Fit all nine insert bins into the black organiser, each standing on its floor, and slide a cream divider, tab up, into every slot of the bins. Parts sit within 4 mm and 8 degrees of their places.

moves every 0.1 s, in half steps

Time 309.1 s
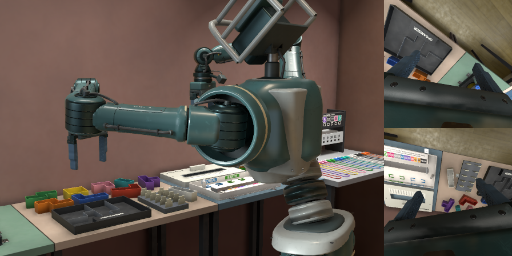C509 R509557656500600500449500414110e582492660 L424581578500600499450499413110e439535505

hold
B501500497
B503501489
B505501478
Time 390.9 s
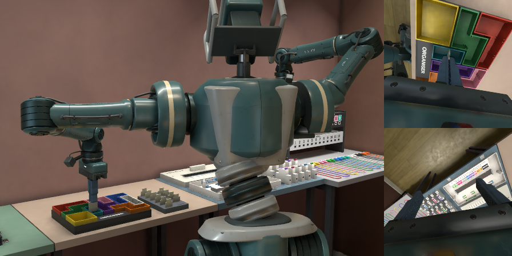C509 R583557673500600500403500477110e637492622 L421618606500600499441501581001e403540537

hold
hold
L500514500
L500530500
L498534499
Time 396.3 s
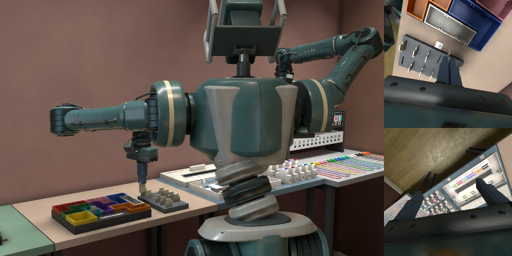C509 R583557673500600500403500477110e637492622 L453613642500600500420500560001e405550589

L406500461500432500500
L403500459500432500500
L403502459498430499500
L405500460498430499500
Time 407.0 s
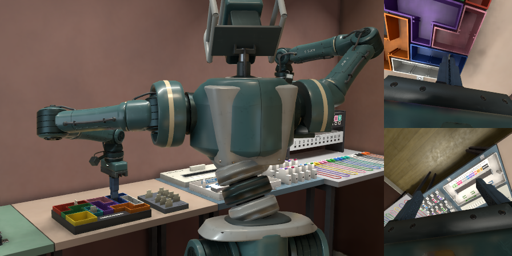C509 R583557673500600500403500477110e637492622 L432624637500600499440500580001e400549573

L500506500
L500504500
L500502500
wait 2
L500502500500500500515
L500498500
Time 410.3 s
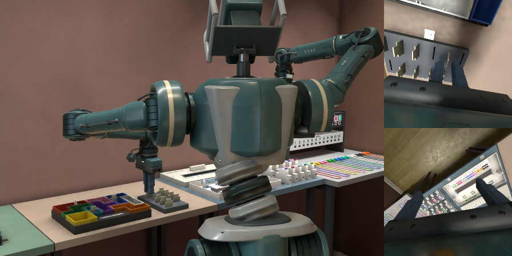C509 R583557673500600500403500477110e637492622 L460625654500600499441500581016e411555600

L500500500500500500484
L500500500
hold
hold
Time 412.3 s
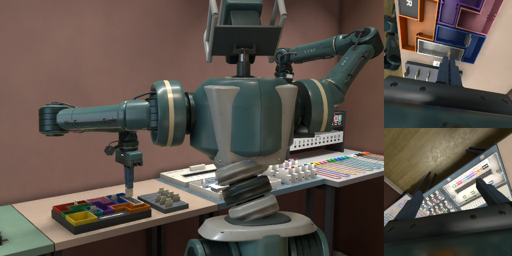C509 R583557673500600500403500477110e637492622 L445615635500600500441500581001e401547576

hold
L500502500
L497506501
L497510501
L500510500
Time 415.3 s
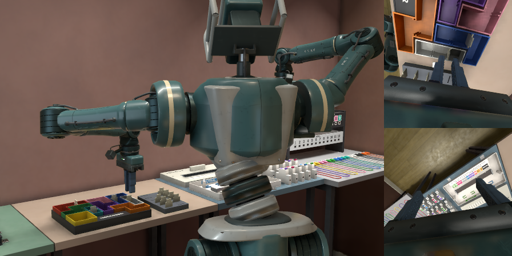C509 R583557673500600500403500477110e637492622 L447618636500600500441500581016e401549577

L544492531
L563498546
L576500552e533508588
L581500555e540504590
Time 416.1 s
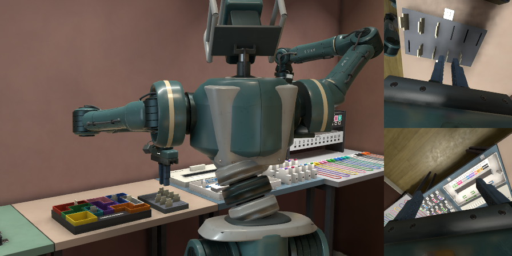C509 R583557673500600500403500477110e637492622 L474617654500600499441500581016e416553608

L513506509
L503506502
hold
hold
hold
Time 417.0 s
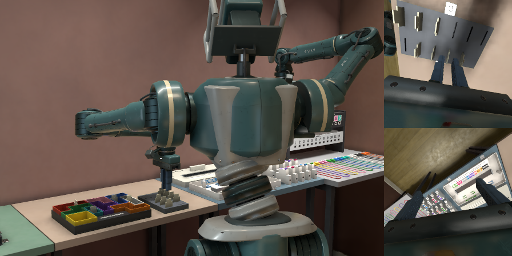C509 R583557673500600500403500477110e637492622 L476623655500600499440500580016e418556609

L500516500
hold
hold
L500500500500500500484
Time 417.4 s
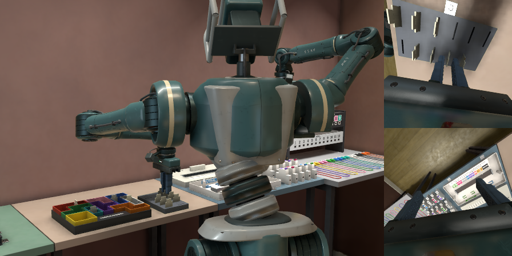C509 R583557673500600500403500477110e637492622 L476625655500600500440500580016e418557609

hold
hold
hold
L500498500
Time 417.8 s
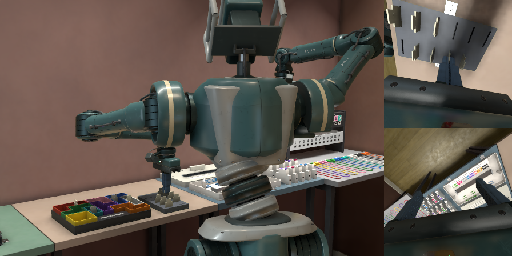C509 R583557673500600500403500477110e637492622 L476625655500600500440500580002e418557609

L500490500
L500478500
L498456499
L495438497
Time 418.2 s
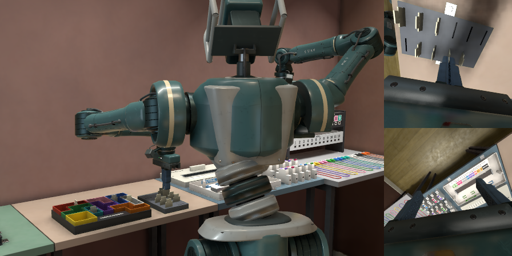C509 R583557673500600500403500477110e637492622 L476620655500600500440500580001e417555609

L483442486
L466458476
L442480460e459478442
L425494447
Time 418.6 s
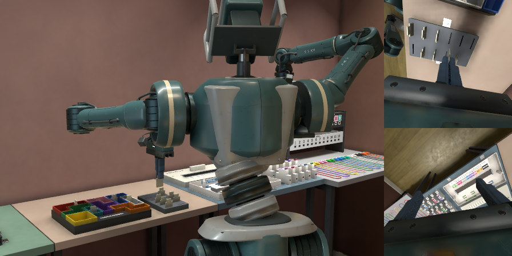C509 R583557673500600500403500477110e637492622 L468610650500600500440500580001e411550602

L418500440
L416500438
L413500439
L413500439
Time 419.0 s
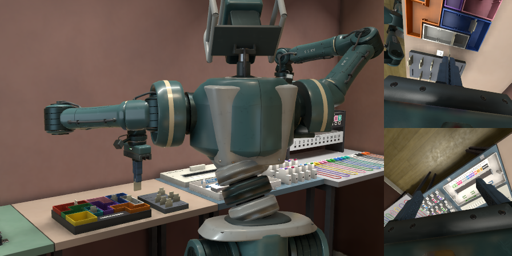C509 R583557673500600500403500477110e637492622 L450610637500600500440500580001e401547580

L416500438
L414500437
L414502437
L416500438
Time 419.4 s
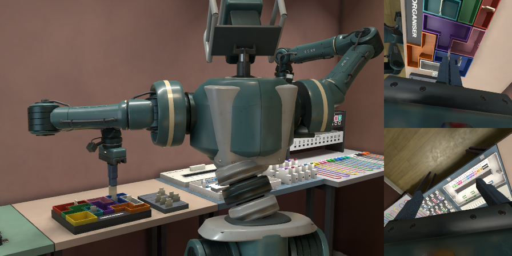C509 R583557673500600500403500477110e637492622 L431610624500600500440500580001e399544557

L414500437
L416500438
L425500447
L440500456
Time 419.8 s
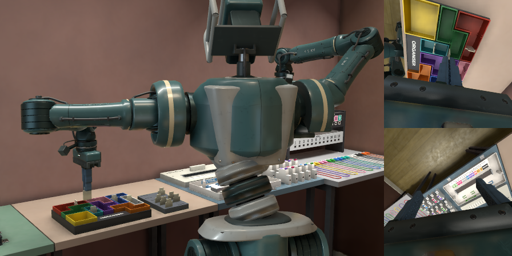C509 R583557673500600500403500477110e637492622 L413610611501600500440501580001e402540539

L462506473
L482514488
L495520497
L500522500
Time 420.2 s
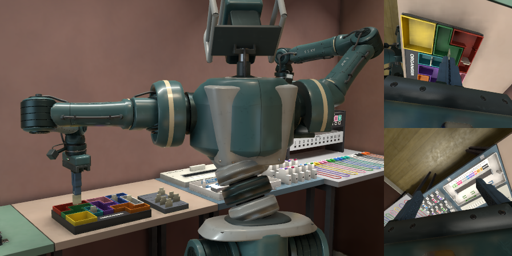C509 R583557673500600500403500477110e637492622 L408613608501600500440501580001e403539535

L500514500
hold
L500500500
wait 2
L500502500
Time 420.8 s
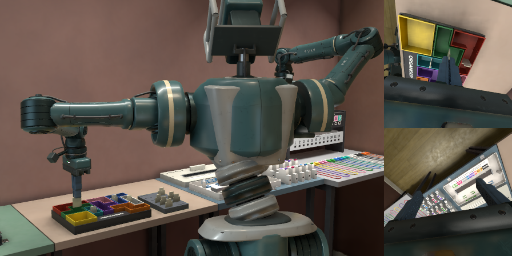C509 R583557673500600500403500477110e637492622 L408615608500600500440501580001e403539536

L500506500
L500510500
L500512500
L500510500
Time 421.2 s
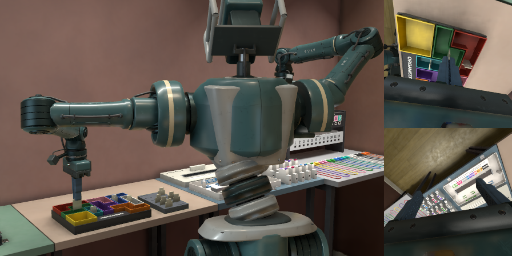C509 R583557673500600500403500477110e637492622 L408617608500600500440501580001e403539536

L500508500
hold
hold
hold
L500516500
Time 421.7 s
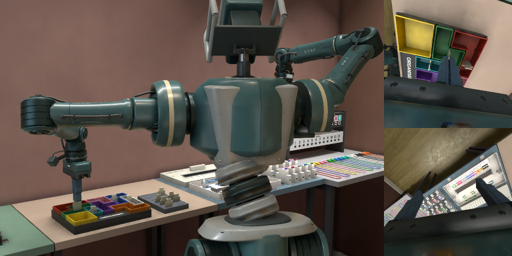C509 R583557673500600500403500477110e637492622 L408617608500600500440501580001e403539537

L500530500
L500532500
L500528500
L500518500
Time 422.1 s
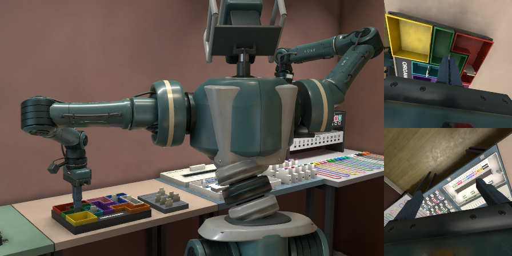C509 R583557673500600500403500477110e637492622 L408624608501600500440501580001e402540539

L499508502
hold
L500502500
hold
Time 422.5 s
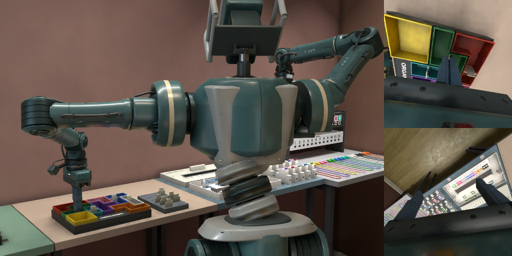C509 R583557673500600500403500477110e637492622 L408624608501600500440501580001e402540539

hold
hold
L500502500500500500515
L500498500
L500490500
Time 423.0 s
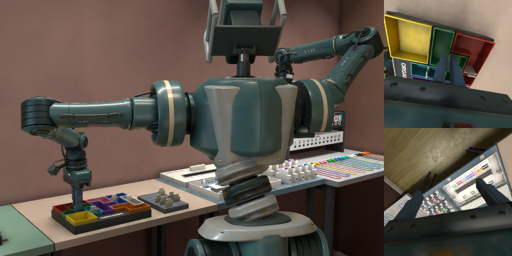C509 R583557673500600500403500477110e637492622 L408624608501600499440501580015e402540539

L500478500
L503470502e502502489
L508466505e501504491
L528476516
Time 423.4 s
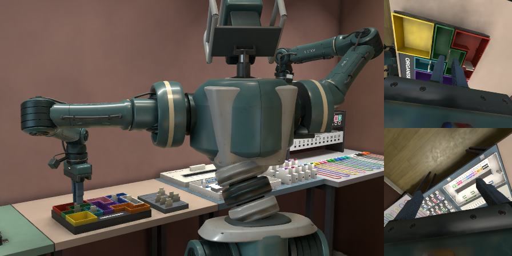C509 R583557673500600500403500477110e637492622 L408618608500600500440500580016e402540537

L549492527
L570500538
L581500545
L587500549
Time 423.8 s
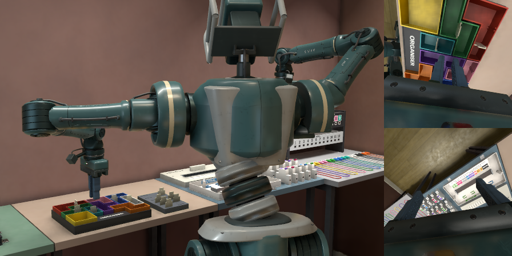C509 R583557673500600500403500477110e637492622 L422617616500600499440501580016e400543547

L589502550e488516585
L589500550e495514592
L589498550e500514595
L590502549
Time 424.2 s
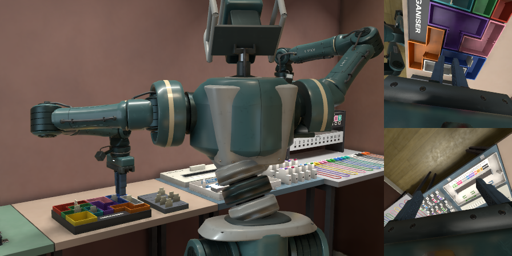C509 R583557673500600500403500477110e637492622 L440617625500600499440500580016e399546566

L590500549
L590500549
L584500547
L574500541
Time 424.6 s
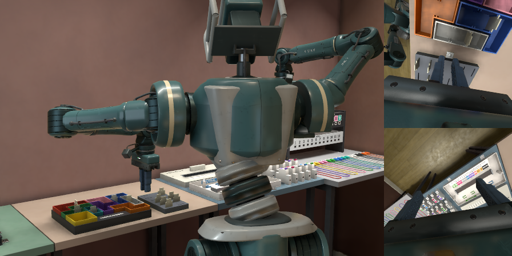C509 R583557673500600500403500477110e637492622 L461617636500600499440500580016e405551588

L559500534
L535504520
L515508507
hold
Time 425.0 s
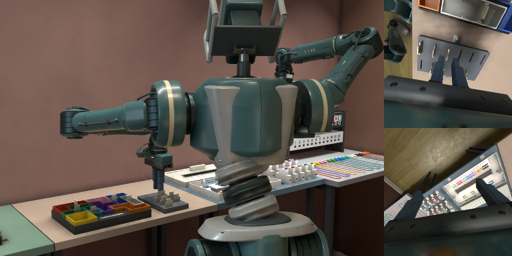C509 R583557673500600500403500477110e637492622 L470618641500600499440500580016e409553598

hold
hold
L499514502
L499526502
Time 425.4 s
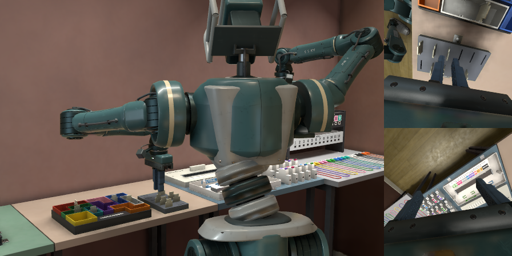C509 R583557673500600500403500477110e637492622 L470619641500600500440500580016e409554598

L500530500
L500526500
L500516500e502498504
Le501494503
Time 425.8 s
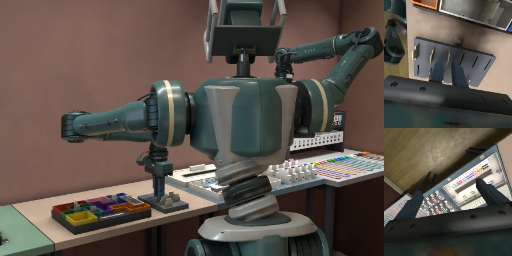C509 R583557673500600500403500477110e637492622 L470625641500600499440501580016e410555598

hold
hold
L500500500500500500484
hold
hold
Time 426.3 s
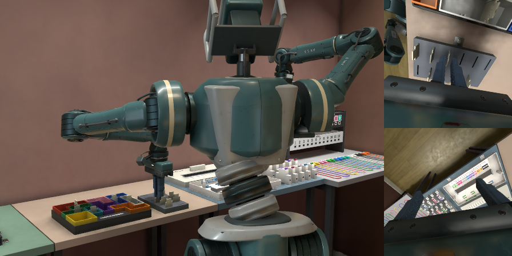C509 R583557673500600500403500477110e637492622 L470625641500600499440500580008e410555598

hold
L500498500
L500490500
L498478499
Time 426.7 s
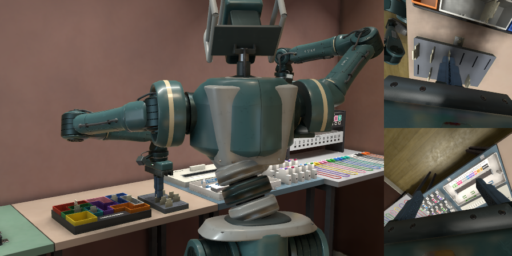C509 R583557673500600500403500477110e637492622 L470624641500600499440500580001e410555598

L498460499
L493446496
L478454483
L457472470500502500500
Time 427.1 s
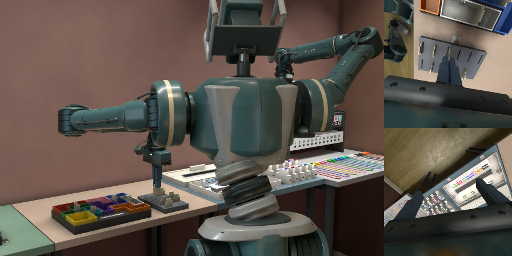C509 R583557673500600500403500477110e637492622 L468614639500600500440500580001e407551595

L437488457
L430498450
L438502455
L454502468
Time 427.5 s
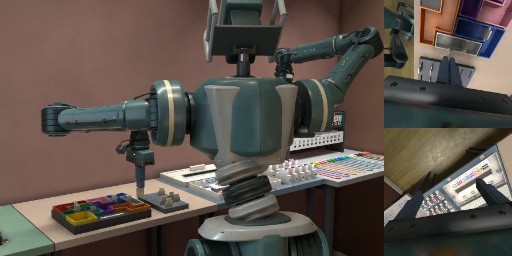C509 R583557673500600500403500477110e637492622 L454613630500600500441500581001e401548577

L475506484
L492512495
hold
L500504500
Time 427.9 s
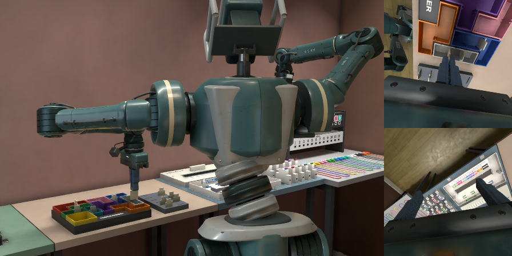C509 R583557673500600500403500477110e637492622 L451614628500600500441500581001e400548573

hold
hold
L500502500
L502506501
L502510501
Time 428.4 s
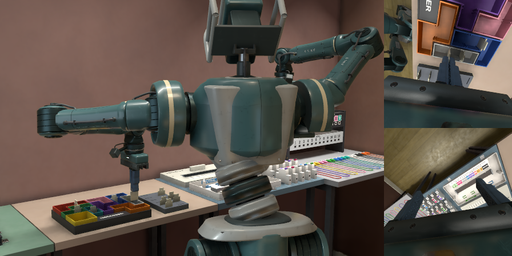C509 R583557673500600500403500477110e637492622 L451615628500600500441500581001e400548573

L500510500
L498510499
L500508500
hold
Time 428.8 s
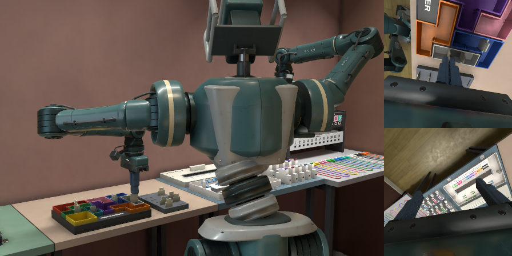C509 R583557673500600500403500477110e637492622 L451617628500600500441500581001e400549574

L500502500
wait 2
L500516500
L500530500
L500534500
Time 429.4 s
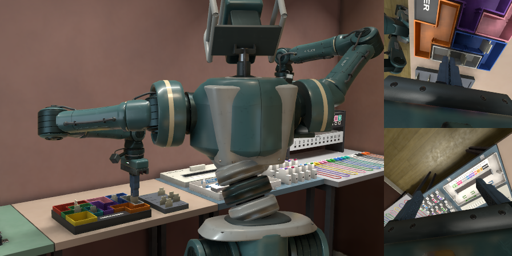C509 R583557673500600500403500477110e637492622 L451619628500600500441500581001e400550574

L499530502
L500520500
L500510500
L500506500
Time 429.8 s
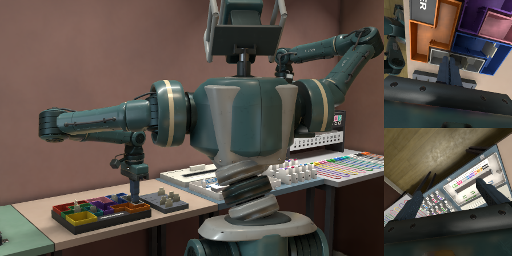C509 R583557673500600500403500477110e637492622 L451624628500600500441500581001e401551575

L500504500
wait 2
L500502500500500500515
L500498500
L500490500
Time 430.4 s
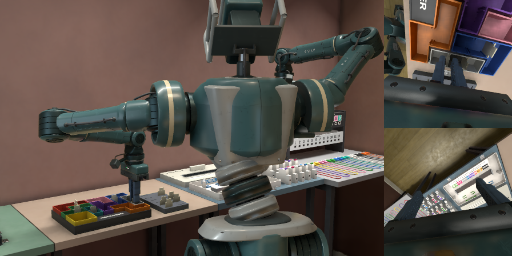C509 R583557673500600500403500477110e637492622 L451624628500600499441501581016e401551575

L502478501
L504468500e499486502
L512466500e500486507
L536478500e506496528
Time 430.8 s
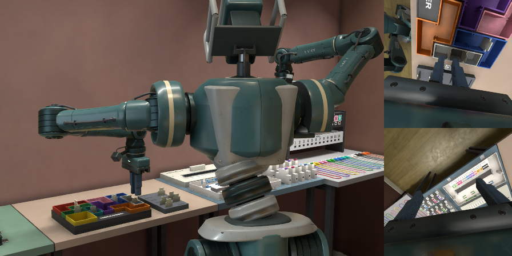C509 R583557673500600500403500477110e637492622 L453617628500600500441500581016e400549575

L564492501
L587500502
L599502502
L589500503
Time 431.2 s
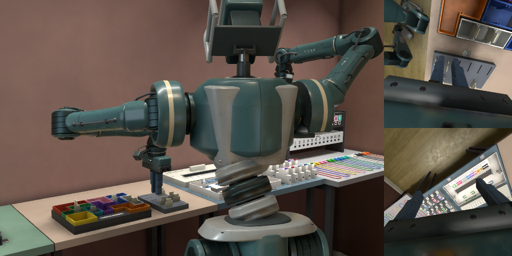C509 R583557673500600500403500477110e637492622 L472617628500600500441500581016e405552590

L571500501
L543504499
L519508500
hold
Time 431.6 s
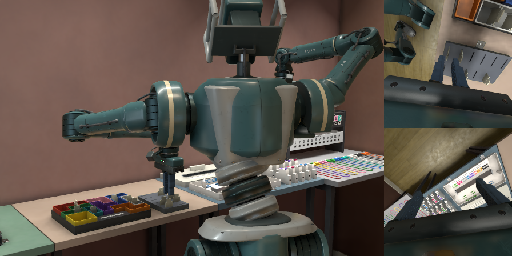C509 R583557673500600500403500477110e637492622 L480618628500600500441500581016e410555599

hold
L500500500
hold
L500502500
L500514500
L500526500500498500500
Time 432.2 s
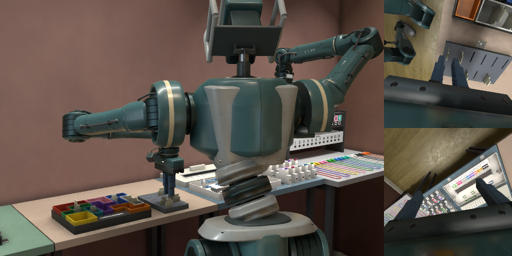C509 R583557673500600500403500477110e637492622 L480619628500600500441500581016e411556599

L500530500
L500526500e502504501
L500516500
hold
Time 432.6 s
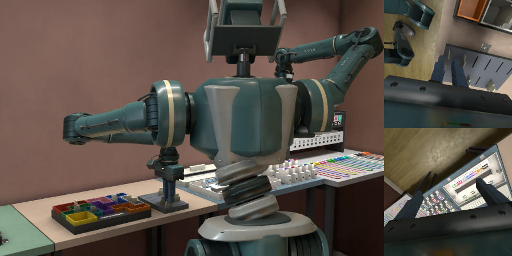C509 R583557673500600500403500477110e637492622 L480624628500600500440500580016e411557599

hold
L500500500500500500484
hold
hold
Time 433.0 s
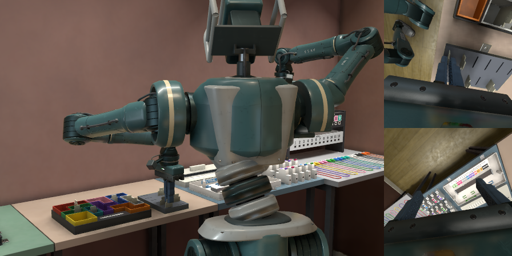C509 R583557673500600500403500477110e637492622 L480625628500600500440500580002e411558599

hold
L500498500
L500490500
L500478500
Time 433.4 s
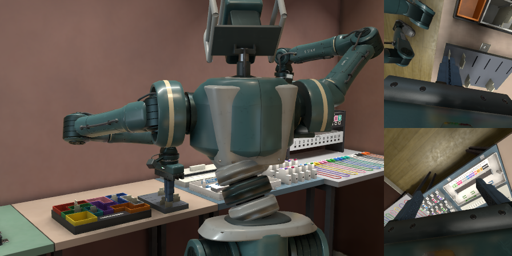C509 R583557673500600500403500477110e637492622 L480623628500600499440500580001e411557599

L498460499
L493446496
L476454489
L455472481
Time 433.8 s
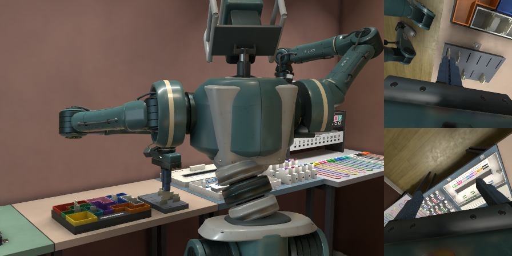C509 R583557673500600500403500477110e637492622 L476614626500600500440500580001e409553597

L431488470
L415496462
L408500457
L412502460
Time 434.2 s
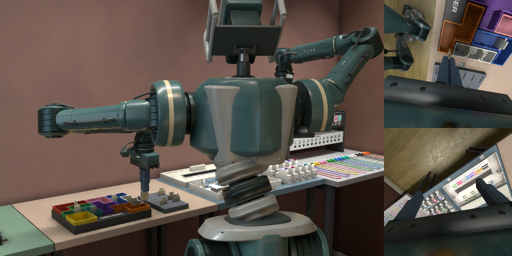C509 R583557673500600500403500477110e637492622 L458613618500600500440500580001e400548575

L430502469
L452502478
L474506488
L491512496
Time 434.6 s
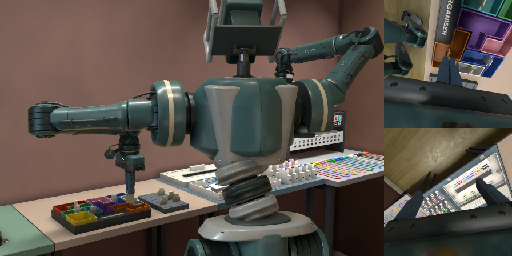C509 R583557673500600500403500477110e637492622 L449614614500600500440500580001e399545560

hold
hold
L500500500
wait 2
L500502500500502500500
L500506500
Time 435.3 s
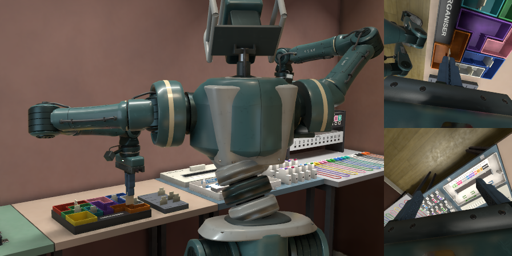C509 R583557673500600500403500477110e637492622 L449615614500600500441500581001e399546560

L499510502
L499510502
L500508500
L501508498
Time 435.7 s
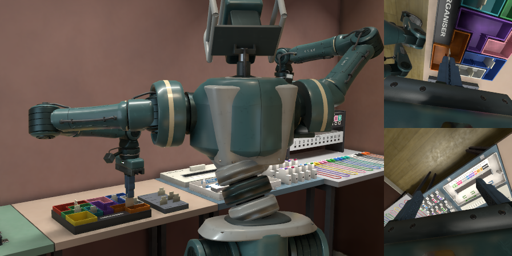C509 R583557673500600500403500477110e637492622 L449616615500600500441500581001e399546560

hold
hold
L500500500
L500492500
L500490500
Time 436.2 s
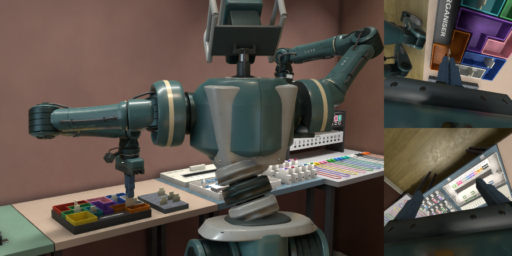C509 R583557673500600500403500477110e637492622 L449616615500600500441501581001e399546560

hold
L500498500
hold
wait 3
L500502500
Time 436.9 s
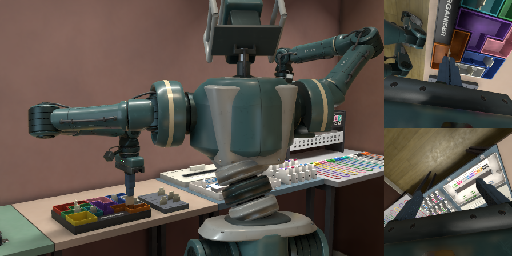C509 R583557673500600500403500477110e637492622 L449615615500600500441500581001e399546560

L500506500
L501510498
L500510500
L500508500
